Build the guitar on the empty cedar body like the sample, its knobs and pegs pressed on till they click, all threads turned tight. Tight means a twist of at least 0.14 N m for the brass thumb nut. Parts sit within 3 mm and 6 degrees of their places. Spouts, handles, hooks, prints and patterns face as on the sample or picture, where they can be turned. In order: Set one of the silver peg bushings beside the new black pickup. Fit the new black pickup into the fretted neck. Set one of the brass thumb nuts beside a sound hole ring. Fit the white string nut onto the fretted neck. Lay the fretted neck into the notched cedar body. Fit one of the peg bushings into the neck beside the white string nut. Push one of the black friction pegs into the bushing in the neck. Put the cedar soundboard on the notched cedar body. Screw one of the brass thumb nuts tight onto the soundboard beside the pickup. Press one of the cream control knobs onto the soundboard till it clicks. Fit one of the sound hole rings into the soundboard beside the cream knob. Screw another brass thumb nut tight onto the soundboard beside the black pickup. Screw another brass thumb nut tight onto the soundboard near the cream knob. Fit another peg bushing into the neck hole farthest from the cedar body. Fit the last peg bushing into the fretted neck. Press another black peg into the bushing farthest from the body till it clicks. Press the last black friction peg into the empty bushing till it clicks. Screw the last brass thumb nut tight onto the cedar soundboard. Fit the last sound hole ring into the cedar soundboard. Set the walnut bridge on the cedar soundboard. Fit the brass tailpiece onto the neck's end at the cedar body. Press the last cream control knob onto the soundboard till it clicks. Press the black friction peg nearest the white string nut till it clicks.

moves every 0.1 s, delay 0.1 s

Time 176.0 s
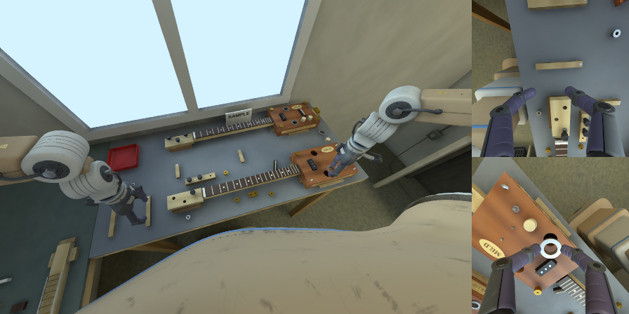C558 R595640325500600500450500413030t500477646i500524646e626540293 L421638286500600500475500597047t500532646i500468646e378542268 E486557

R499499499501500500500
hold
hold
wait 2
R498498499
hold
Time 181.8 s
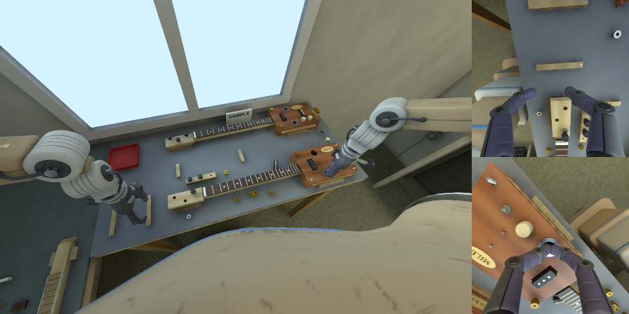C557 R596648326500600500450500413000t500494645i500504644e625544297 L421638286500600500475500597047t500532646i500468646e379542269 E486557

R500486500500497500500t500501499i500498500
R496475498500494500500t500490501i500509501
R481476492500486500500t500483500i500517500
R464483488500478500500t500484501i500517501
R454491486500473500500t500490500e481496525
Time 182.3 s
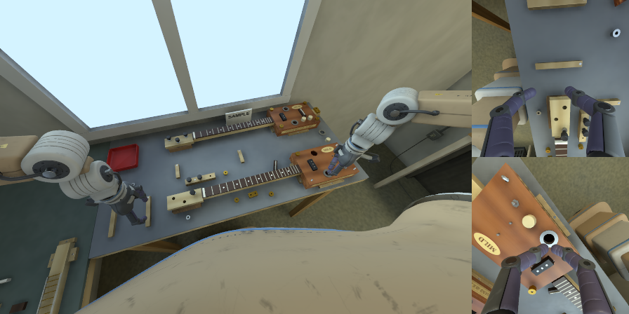C558 R592640324500600500460500408010t500486646i500512646e625541294 L421637286500600500475500597047t500532646i500468646e378542267 E486557

R450496486500471500500
R448498486500470500500
R448498485500470500500
R449499484500470500500
R450499485500471500500
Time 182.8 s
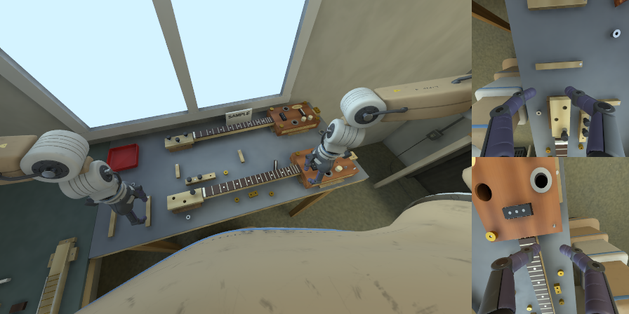C558 R566638317500600500512500401031t500476646i500523647e611541309 L421637286500600500475500597047t500532646i500468646e378541267 E486557

R449499485499471500500e448500528
R450498485499471501500
R449498485500471501500
R450499485500471500500
R450499485500471500500
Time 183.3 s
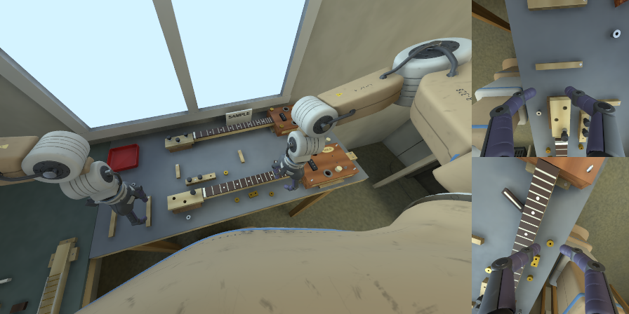C558 R540638310500600500562500421031t500476646i500523647e584543322 L421638285500600500475500597047t500532646i500468646e378542267 E486557

R449499486500471501500
R451500486500472501500
R453501486500472500500
R458505487500474500500
R465510489500477501500
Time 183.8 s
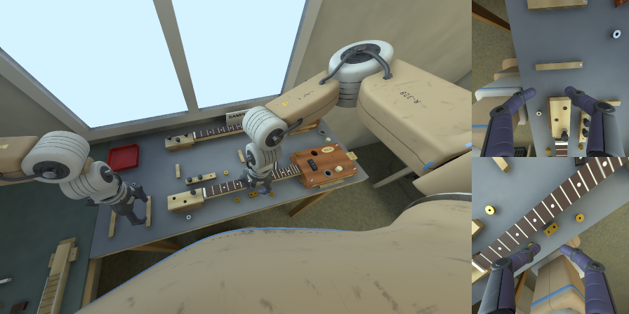C558 R513639303501600500593499464031t500476646i500523647e555544323 L421638285500600500475500597047t500532646i500468646e379542267 E486557

R475515492500481501500
R484517495500485501500
R492517497500488501500
R497514498501491501500
R500508499
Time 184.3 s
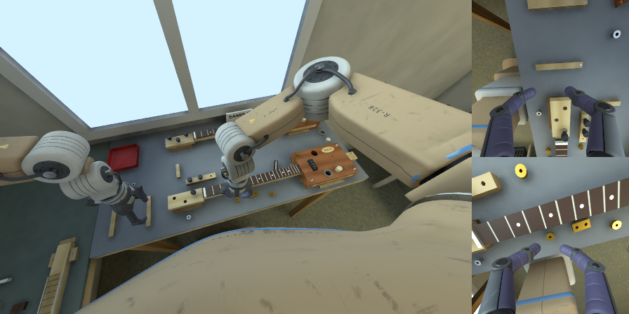C558 R501647299501600499600499497031t500476646i500523647e541550319 L421638285500600500475500597047t500532646i500468646e379542268 E486557

R501504499
R501501499
hold
hold
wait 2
R503499499
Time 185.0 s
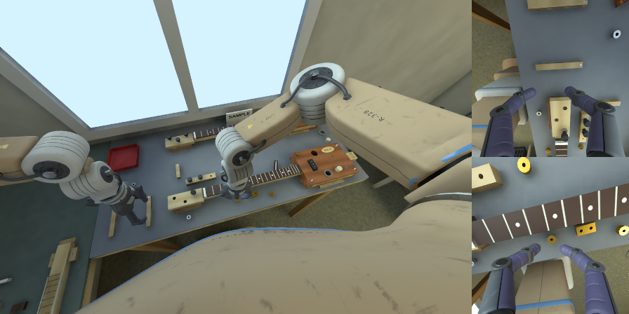C558 R500650299500600500600500500031t500476646i500523647e541552318 L421638285500600500475500597047t500532646i500468646e379542268 E486557

R504499500
hold
hold
R501499499
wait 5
R501505500
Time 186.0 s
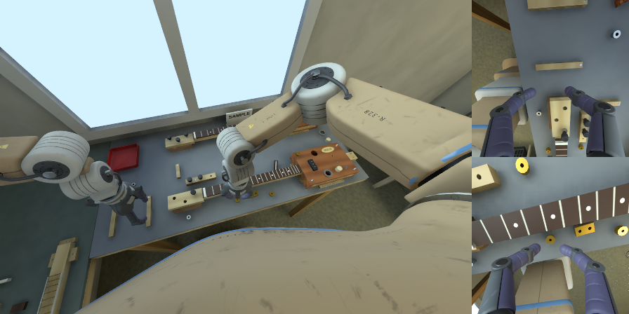C558 R501650300500600500600500500031t500476646i500523647e541552319 L421638285500600500475500597047t500532646i500468646e379542268 E486557

R501511500
R501514500
R502513500
R502512499
R501509499t500505500i500495500
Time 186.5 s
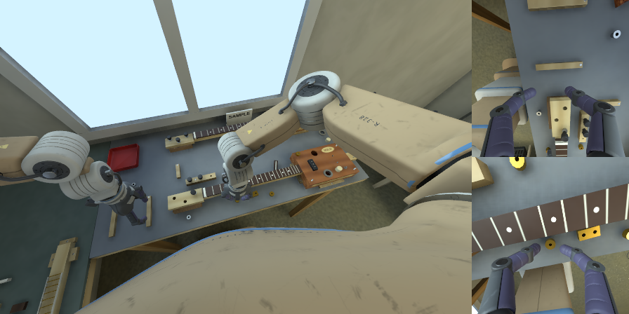C558 R501655300500600500600500500031t500476646i500523647e541555318 L421638285500600500475500597047t500532646i500468646e379542268 E486557

R501506499
R501504500t500505500i500495500
Rt500505500i500495500
Rt500505500i500495500
Rt500505500i500495500
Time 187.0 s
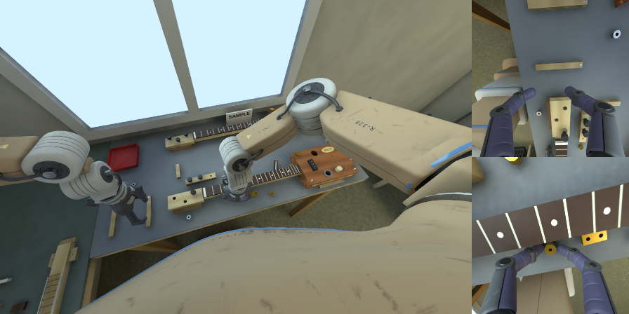C558 R501659300500600500600500500020t500482646i500518647e541558317 L421638285500600500475500597047t500532646i500468646e379542268 E486557

Rt500501500i500499500
Rt500504498i500493497
Rt500508496i500487494
Rt500511495i500483492
Ri500484494
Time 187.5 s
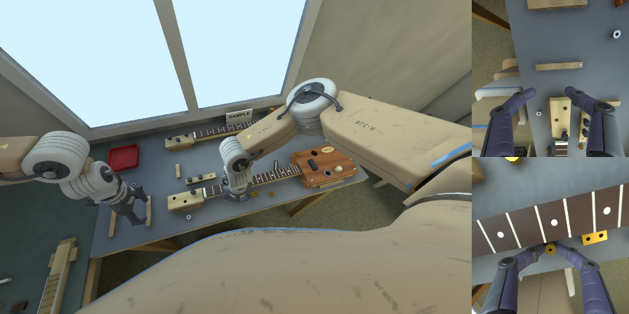C558 R501659300500600500600500500014t500485646i500515646e541558317 L421638285500600500475500597047t500532646i500468646e379542268 E486557

R501498499
R501492499e498492502
R501484499
R502475499499498500500
R503466500499495500500
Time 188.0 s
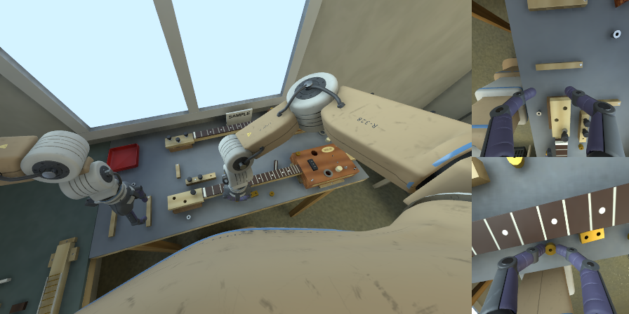C558 R501656300500600501600500500013t500485645i500515646e540555317 L421638285500600500475500597047t500532646i500468646e379542267 E486557

R508459501500493500500
R516456502500492500500
R529461505500492500500
R542471509500491499500
R551484511500491499500
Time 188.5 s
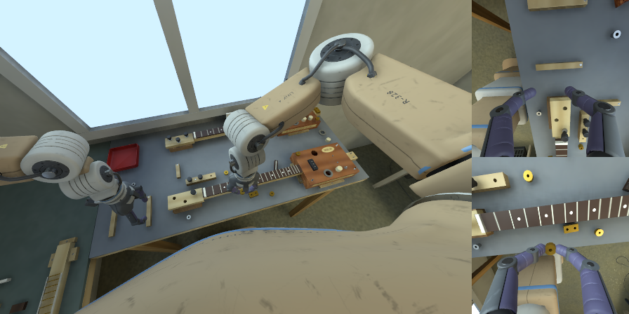C558 R507636301499600500599501512013t500485645i500515646e549540322 L421638285500600500475500597047t500532646i500468646e379542268 E486557

R554494511499491499500
R555498511499491500500
R555499511500491500500
R554499511500491499500e556493491
R554499511500491499500
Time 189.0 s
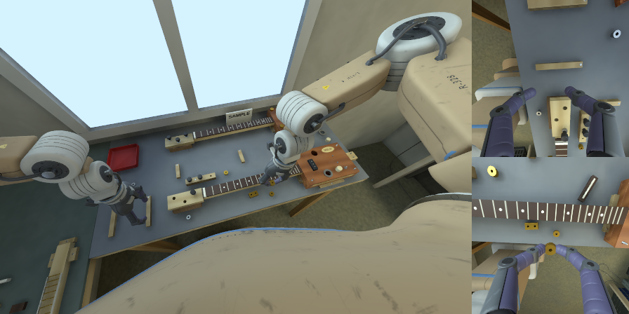C558 R537632308499600500595501531013t500485645i500515646e584534323 L421638285500600500475500597047t500532646i500468646e378542267 E486557

R553499511500492499500
R552499510500492500500
R549500510500492500500
R543501509500492499500e541507473
R537503507500493499500
